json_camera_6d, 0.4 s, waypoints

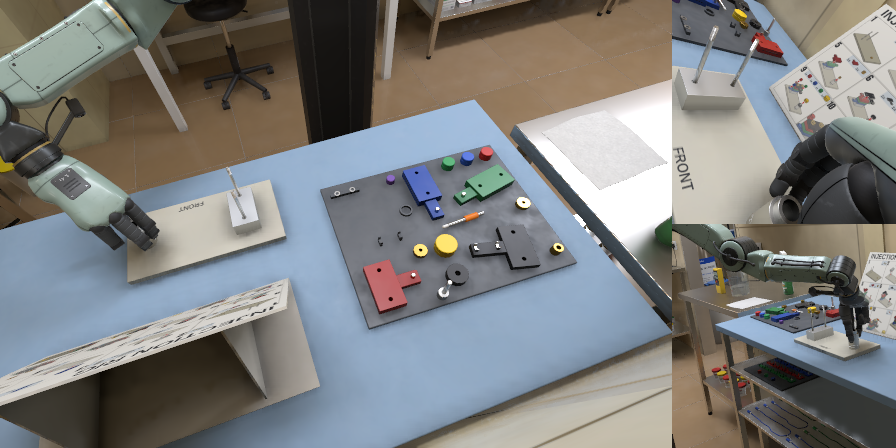R -368 10 645, 4 53 85, 81 47 -34, 36, tips 19 28 148, 31 83 150, 8 83 150, -13 48 80. Base. Camera 600, -4 -53 -85
{"arm": {"position": [-0.368, 0.010, 0.645], "rotation": [0.579, -0.703, 0.413, 0.814, 0.473, -0.338], "gripper": 0.036, "thumb": [0.019, 0.028, 0.148], "index": [0.031, 0.083, 0.150], "middle": [0.008, 0.083, 0.150], "ring": [-0.013, 0.048, 0.080]}, "base": [0.000, 0.000, 0.000]}

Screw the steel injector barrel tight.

{"arm": {"position": [-0.369, 0.011, 0.644], "rotation": [0.580, -0.702, 0.412, 0.813, 0.473, -0.338], "gripper": 0.027, "thumb": [0.019, 0.032, 0.148], "index": [0.030, 0.077, 0.150], "middle": [0.008, 0.078, 0.150], "ring": [-0.013, 0.048, 0.080]}, "base": [0.000, 0.000, -0.001]}
